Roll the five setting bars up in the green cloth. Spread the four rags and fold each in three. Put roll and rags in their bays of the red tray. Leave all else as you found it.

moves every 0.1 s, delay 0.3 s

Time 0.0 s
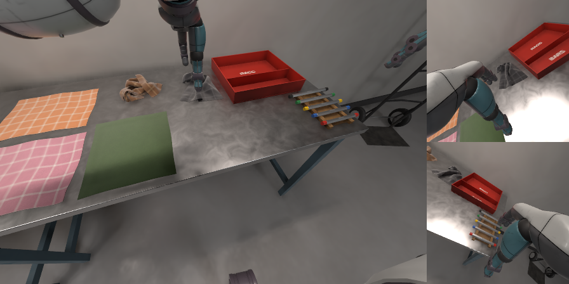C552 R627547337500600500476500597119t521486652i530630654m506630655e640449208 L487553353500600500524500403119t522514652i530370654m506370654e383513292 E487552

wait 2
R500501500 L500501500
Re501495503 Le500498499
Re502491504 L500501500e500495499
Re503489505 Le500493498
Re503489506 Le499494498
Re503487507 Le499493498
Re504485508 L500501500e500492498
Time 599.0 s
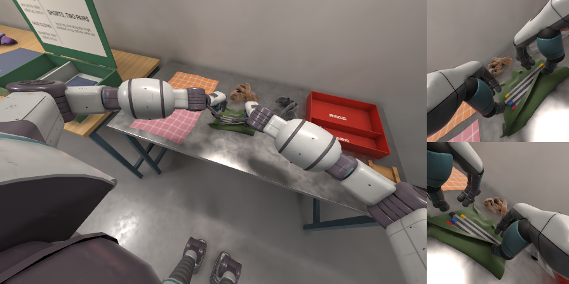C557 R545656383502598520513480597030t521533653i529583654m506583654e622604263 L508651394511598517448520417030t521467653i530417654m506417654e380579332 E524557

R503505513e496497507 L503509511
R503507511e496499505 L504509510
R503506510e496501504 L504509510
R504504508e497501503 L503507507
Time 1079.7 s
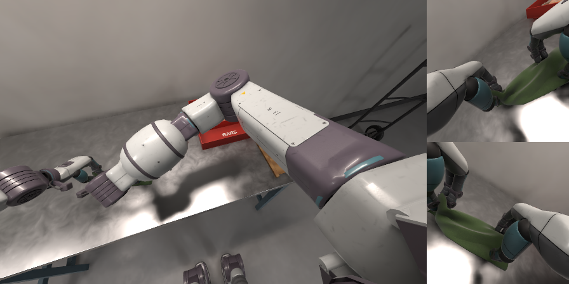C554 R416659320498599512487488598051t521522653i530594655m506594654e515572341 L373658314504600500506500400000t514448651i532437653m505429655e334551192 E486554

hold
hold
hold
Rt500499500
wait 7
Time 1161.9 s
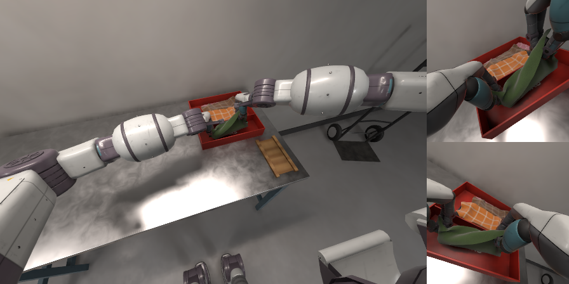C554 R534639388500600502479498598000t521553651i528570655m506566653e641551315 L496654376523597505515501401000t514446651i532437654m504430655e387596288 E486554

R502508500 L500499500500500502500
R502509500 L500501500500500502500
R502505501 L501499500500500502500
R502505501
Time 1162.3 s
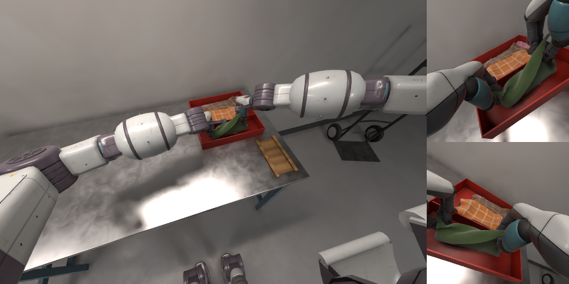C554 R535643389500600502479498598000t521553651i528570655m506566653e641552315 L496654376520598504515501401000t514446651i532437654m504430655e388594290 E486554

R501505500 L500500500499500501500
R500504500e498498502
R500503500
hold
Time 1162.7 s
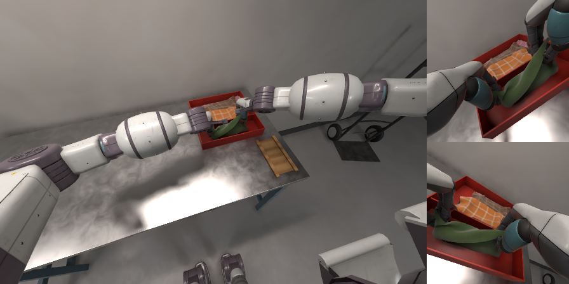C554 R536646389500600502479498598000t521553651i528570655m506566653e641554315 L496655376518598503515501401000t514446651i532437654m504430655e389594291 E486554

hold
hold
hold
L500500500
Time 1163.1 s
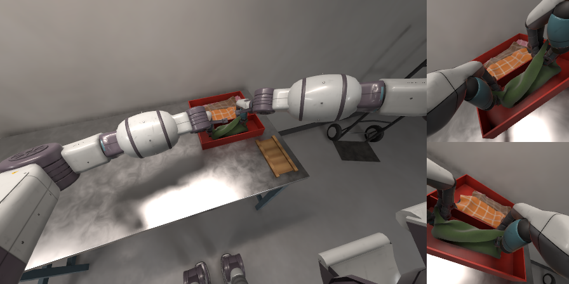C554 R536648389500600502479498598000t521553651i528570655m506566653e641554315 L496655376517598503515500401000t514446651i532437654m504430655e389594291 E486554

hold
hold
hold
hold
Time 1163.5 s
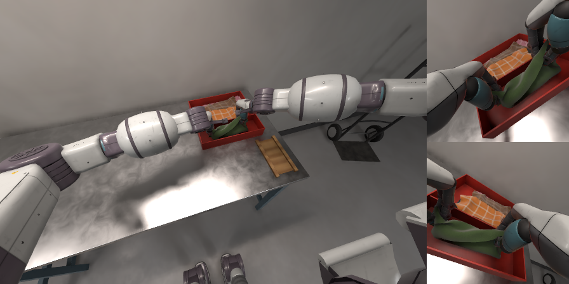C554 R536648389500600502479498598000t521553651i528570655m506566653e641554315 L496655376517598503515500401000t514446651i532437654m504430655e389594291 E486554

hold
hold
hold
hold
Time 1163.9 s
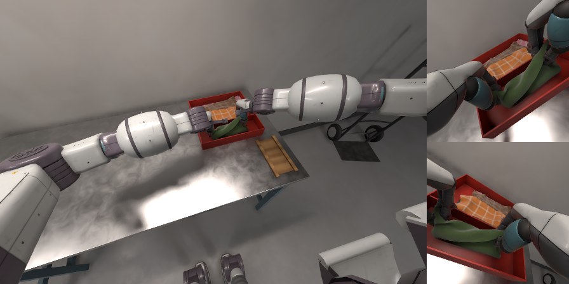C554 R536648389500600502479498598000t521553651i528570655m506566653e641554315 L496655376517598503515500401000t514446651i532437654m504430655e389594291 E486554

hold
hold
hold
hold
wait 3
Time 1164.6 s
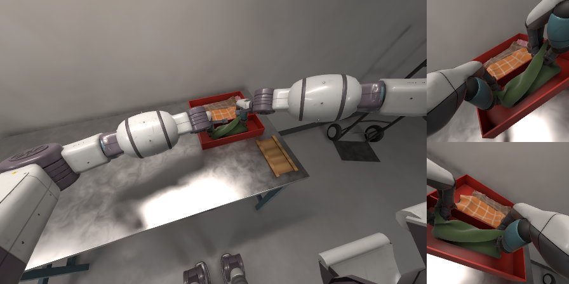C554 R536648389500600502479498598000t521553651i528570655m506566653e641554315 L496655376517598503515500401000t514446651i532437654m504430655e389594291 E486554

hold
hold
hold
hold
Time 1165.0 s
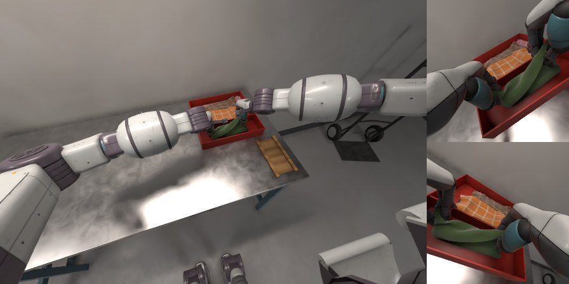C554 R536648389500600502479498598000t521553651i528570655m506566653e641554315 L496655376517598503515500401000t514446651i532437654m504430655e389594291 E486554

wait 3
R501499500 L501500500
R503499501 L502500500
R504499501 L503500501
R505500501 L503500501
R505500502 L503500501
R506499502 L504500501
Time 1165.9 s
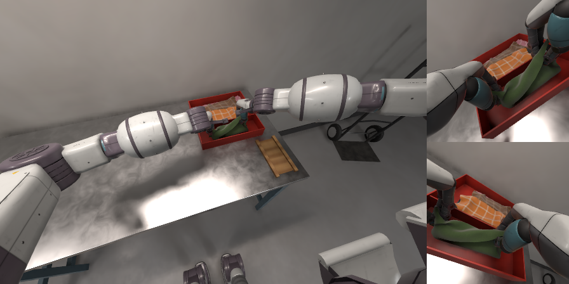C554 R537648389500600502479498598000t521553651i528570655m506566653e641553315 L497655376517598503515500401000t514446651i532437654m504430655e390594291 E486554

R506499502 L504500501
R507499502 L505500501
R508499503 L504500501
R508499503 L505499502
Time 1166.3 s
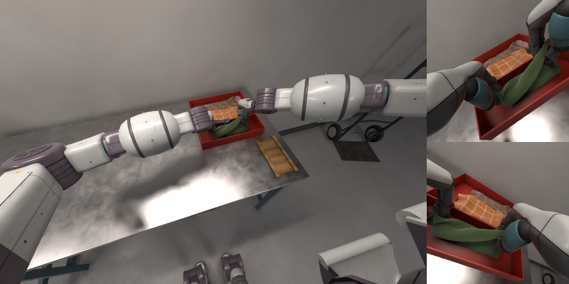C554 R539648390500600502479498598000t521553651i528570655m506566653e642553314 L498655376517598503515500401000t514446651i532437654m504430655e391594292 E486554

R507499502 L504500502
R506499502 L505500501
R506499502 L504500500
R505499501 L504499501
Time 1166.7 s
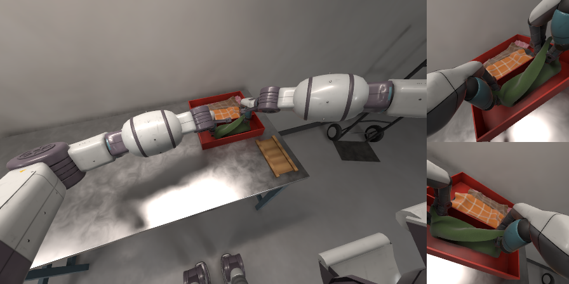C554 R542648391500600502479498598000t521553651i528570655m506566653e644553312 L500655377517598503515500401000t514446651i532437654m504430655e392595293 E486554

R505499501 L503500501
R504499501 L502500501
R503499501 L501500501
R502499501
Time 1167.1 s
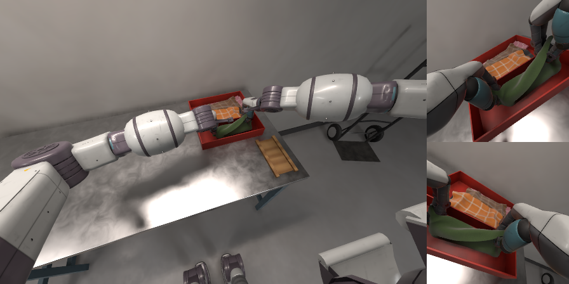C554 R544647391500600502479498598000t521553651i528570655m506566653e645552311 L502655377517598503515500401000t514446651i532437654m504430655e394595294 E486554

R501500500
R501501500
R500502500
R500504500
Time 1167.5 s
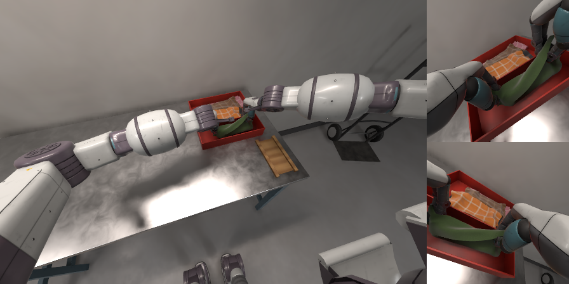C554 R545647392500600502479498598000t521553651i528570655m506566653e646552310 L502655378517598503515500401000t514446651i532437654m504430655e395595294 E486554

R499505500 L499500499
R499506500
R499506499
R499507499 L499500500
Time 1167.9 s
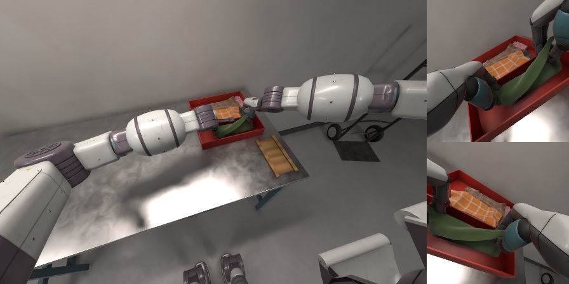C554 R545648392500600502479498598000t521553651i528570655m506566653e645553310 L502655378517598503515500401000t514446651i532437654m504430655e395595294 E486554

R499507500
R499507500 L499500500
R500506500 L499499500
R500505500e498499503
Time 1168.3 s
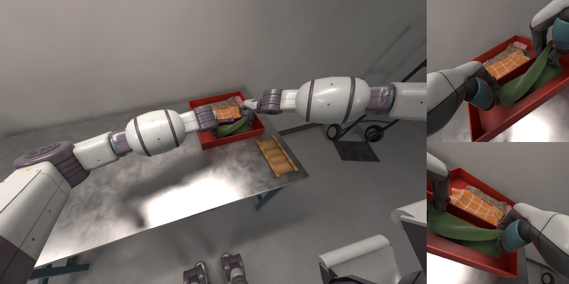C554 R545651392500600502479498598000t521553651i528570655m506566653e645554311 L502655378517598503515500401000t514446651i532437654m504430655e394595294 E486554

R499504499 L499499499e498497501
R499503500 L499500499
R500501500
hold
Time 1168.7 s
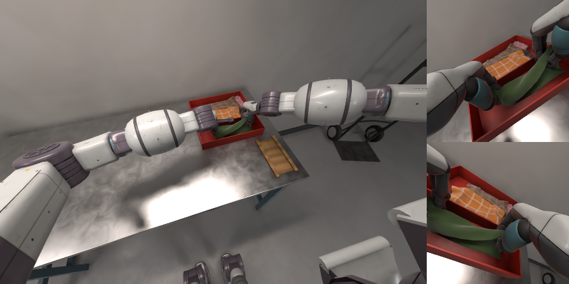C554 R545653392500600502479498598000t521553651i528570655m506566653e644554312 L502655378517598503515500401000t514446651i532437654m504430655e394595294 E486554

hold
hold
Lt510472488
Lt509482492i497510494m502509495
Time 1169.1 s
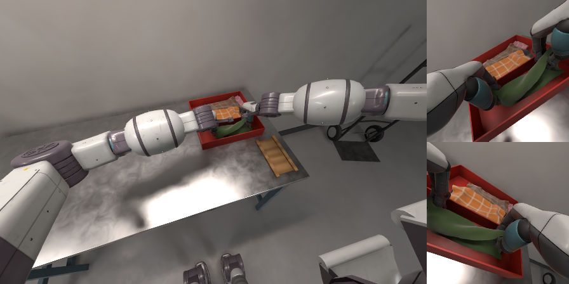C554 R545654392500600502479498598000t521553651i528570655m506566653e644554312 L502655377517598503515500401000t514446651i532437654m504430655e394594294 E486554

Lt508502499i498494499m501497498
Lt507518502i498483501m501489499
Lt508522503i499480501m501488499
Lt506522502i499483501m501488500
Lt501510500i500492500m500495500
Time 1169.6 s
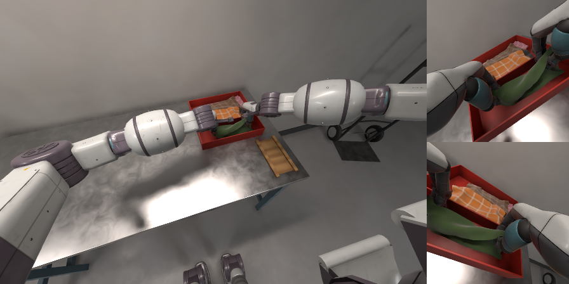C554 R545654392500600502479498598000t521553651i528570655m506566653e644554312 L502655377517598503515500401000t514446650i531435653m505428655e394594294 E486554

Lt500502500i500499500
Lt499498500i500502500
L499500501m500498501
hold
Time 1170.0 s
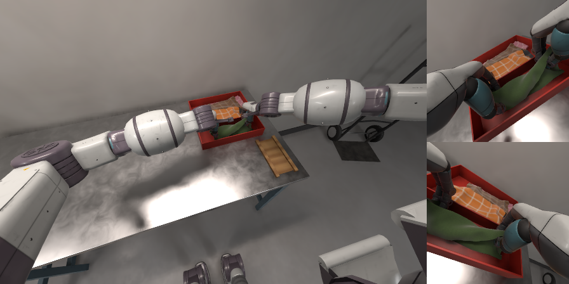C554 R545654392500600502479498598000t521553651i528570655m506566653e644554312 L502655377517598503515500401034t522470653i530414654m506417654e394594294 E486554

R500500500 L498500500t500499500
Lm500498501
L499499500
L499499500m500498501
L498499500
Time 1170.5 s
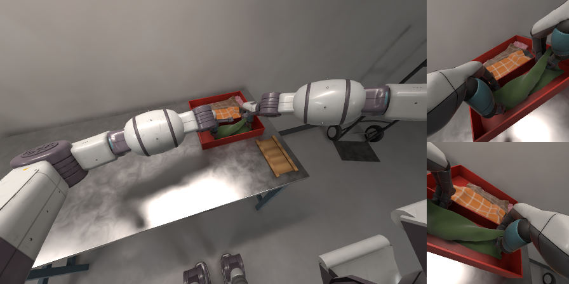C554 R545654392500600502479498598000t521553651i528570655m506566653e644554312 L501654377517598503515500401031t522468653i530416654m506417654e393594294 E486554

L498499500
L498498500
hold
L498498499
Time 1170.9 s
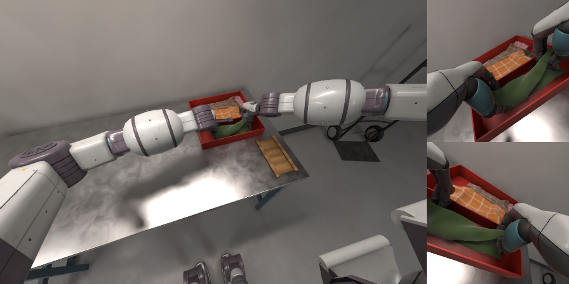C554 R545654392500600502479498598000t521553651i528570655m506566653e644554312 L501654377517598503515500401031t522467653i530416654m506417655e393594294 E486554

L496498498m499499500
L494496498m499500500
L494496498m500501499
L494495499
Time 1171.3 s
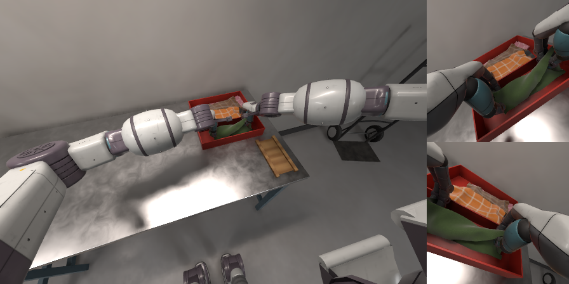C554 R545654392500600502479498598000t521553651i528570655m506566653e644554312 L500654377517598503515500401031t522467653i530416654m506416655e392594293 E486554

L495495499t500502500i500498500m500499500
L496493499t500503500m500497500
L498492499500500501500i500497500
L499490500500499502500e501492506
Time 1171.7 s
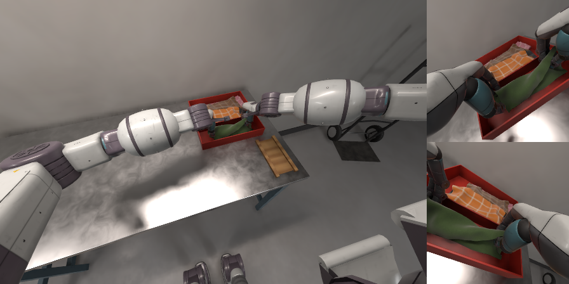C554 R545654392500600502479498598000t521553651i528570655m506566653e644554312 L498652376517598503515500401031t522467653i530416654m506416654e390593292 E486554

L499489500500498503500e503490508
L499488500500498504500
L500488499499498505500
L500489499499498504500i500501500
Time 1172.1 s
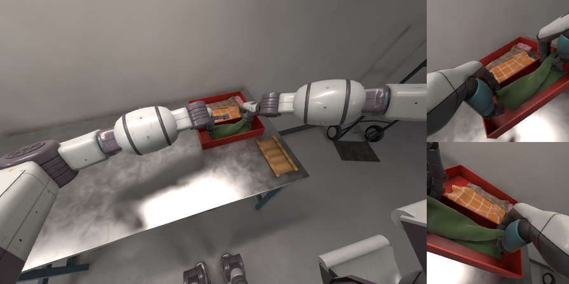C554 R545654392500600502479498598000t521553651i528570655m506566653e644554312 L497649376517599503515500401036t521470653i530413655m506414654e389591293 E486554

L500490500499498504500
L500492500500498503500
L501494500500498503500
L501497500
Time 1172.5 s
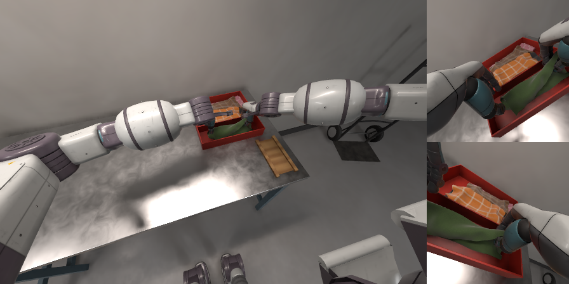C554 R545654392500600502479498598000t521553651i528570655m506566653e644554312 L496644376510599503518501402037t521470653i530413654m506413654e391588296 E486554

hold
hold
Rt504524489i501479491m500493497
Rt502513495i501487495m500497499
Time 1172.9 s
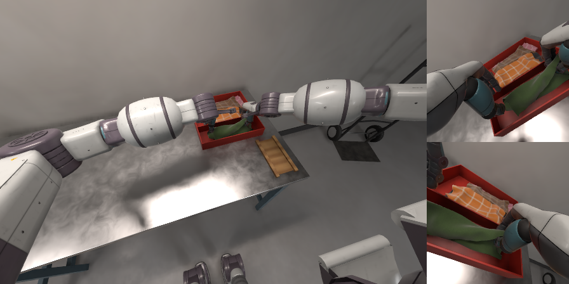C554 R545654392500600502479498598000t521553651i528570655m506566653e644554312 L496641376507600503521501402036t521470653i530414654m506413654e393586298 E486554

Rt500497500i501498498m500504501
Rt499491502i499503500m500506502
Rt499490502m500507502
R500500499t500491502m500504501
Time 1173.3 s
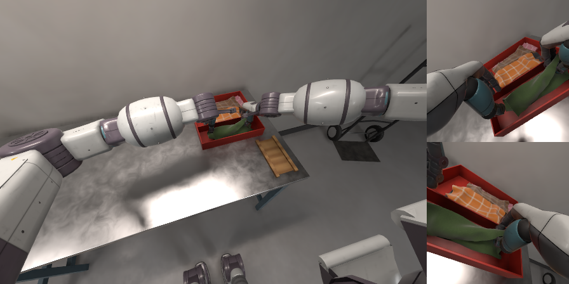C554 R545654392500600502479498598000t522553651i531570655m506566653e644554312 L496641376507600503521501402036t521470653i530414654m506413654e393586298 E486554

Rt500494501i499503500m500503500
Rt501498500
Ri500501500
Rt500501500
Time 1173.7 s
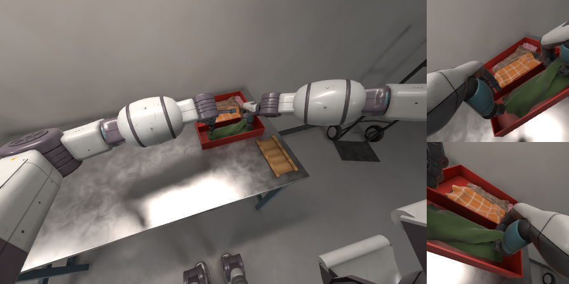C554 R545654391500600502479498598010t521542653i530573655m506573655e644554312 L496641376507600503521501402036t521470653i530414654m506413654e393586298 E486554

Rt500499500i500502500m500502500
Ri500502500
hold
hold
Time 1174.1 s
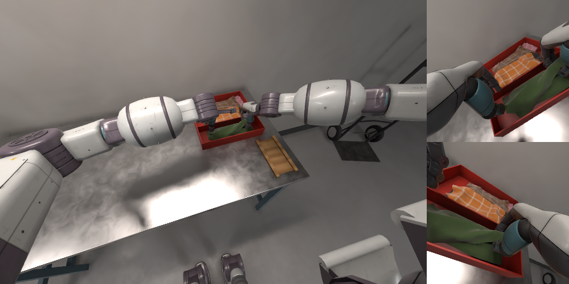C554 R545654391500600502479498598013t521541653i530574655m506575655e644554312 L496641376507600503521501402036t521470653i530414654m506413654e393586298 E486554

R500500499t500498500i500502500m500502500
hold
hold
hold
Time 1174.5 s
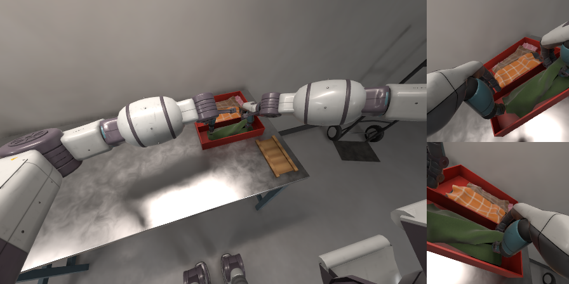C554 R545654391500600502479498598017t521539654i530576655m506577655e644554312 L496641376507600503521501402036t521470653i530414654m506413654e393586298 E486554

Rt500498500i500502500m500502500
R501499500
Ri500502500
R500500499
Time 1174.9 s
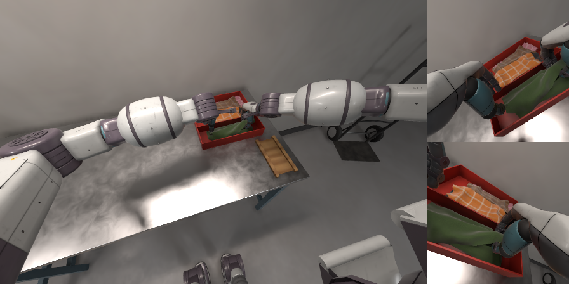C554 R545654391500600502479498598020t521538654i530578655m506579655e644554312 L496641376507600503521501402036t521470653i530414654m506413654e393586298 E486554

Rt501498500i500502500m500502500
Ri500502500
hold
hold
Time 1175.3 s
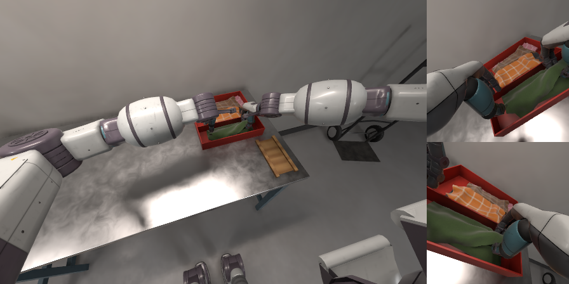C554 R545654391500600502479498598024t521536654i530580655m506580655e644554312 L496641376507600503521501402036t521470653i530414654m506413654e393586298 E486554

Rt500498500i500502500m500502500
Ri500502500
Rt500498500i500502500
hold
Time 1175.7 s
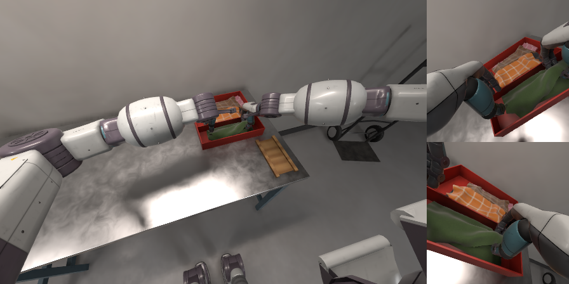C554 R545654391500600502479498598028t522534654i530582655m506582655e644554312 L496641376507600503521501402036t521470653i530414654m506413654e393586298 E486554

Rt500498500i500502500m500502500
Rt500497500i500502500
Rt500498500
hold
hold
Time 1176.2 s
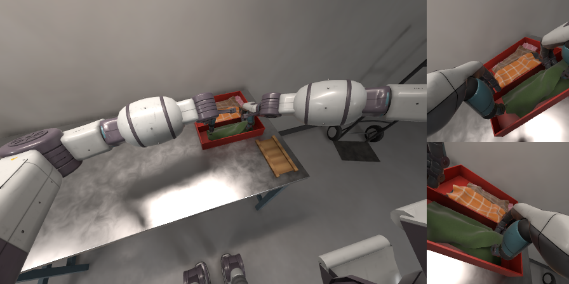C554 R545654391500600502479498598032t521532654i530584655m506584655e644554312 L496641376507600503521501402036t521470653i530414654m506413654e393586298 E486554

hold
hold
hold
hold
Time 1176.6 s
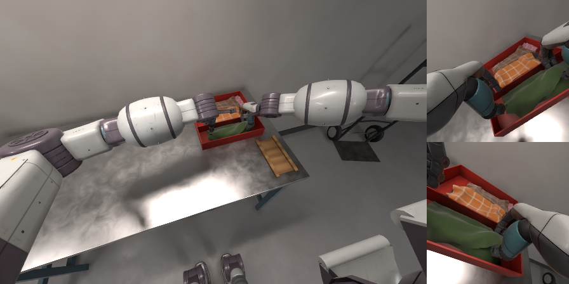C554 R545654391500600502479498598035t521530653i530586655m506586655e644554312 L496641376507600503521501402036t521470653i530414654m506413654e393586298 E486554

hold
R500499500
R500497500
R500495500
R500493500
R500491500
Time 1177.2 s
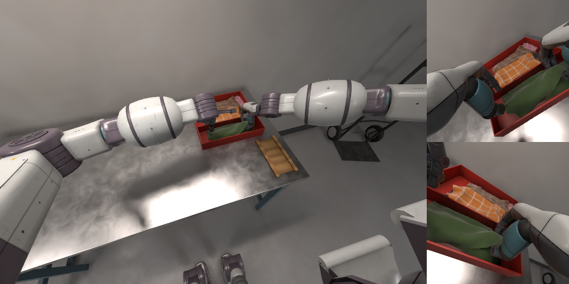C554 R545654391500600502479498598035t521530653i530586655m506586655e644554311 L496641376507600503521501402036t521470653i530414654m506413654e393586298 E486554

R500489500
R500488499
R500487500
R500488500
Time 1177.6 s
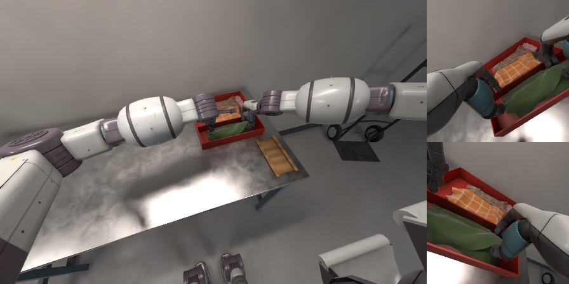C554 R545651391500600502479498598035t521530653i530586655m506586655e645553311 L496641376507600503521501402036t521470653i530414654m506413654e393586298 E486554

R500489501
R500491500
R500492500
R500495500
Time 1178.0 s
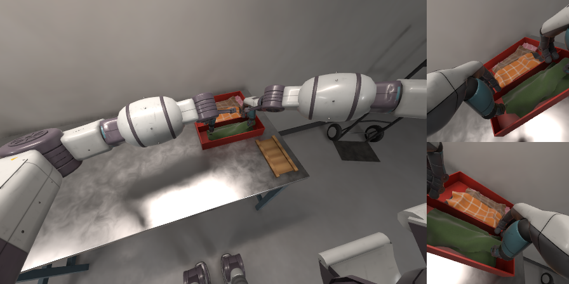C554 R545646391500600502479498598035t521530653i530586655m506586655e646552310 L496641376507600503521501402036t521470653i530414654m506413654e393586298 E486554

hold
hold
hold
R501502500500499500500t500498500i500502500m500502500
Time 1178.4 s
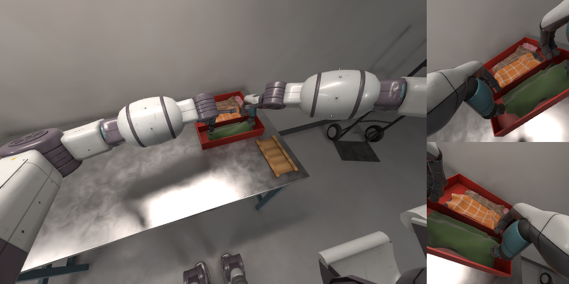C554 R545643391500600502479498598035t521530653i530586655m506586655e647551309 L496641376507600503521501402036t521470653i530414654m506413654e393586298 E486554

R502505500500497500500t500497500i500503500m500503500
R503508501500495500500
R503509501501493500500
R503509501501493500500
R503510501501494501500
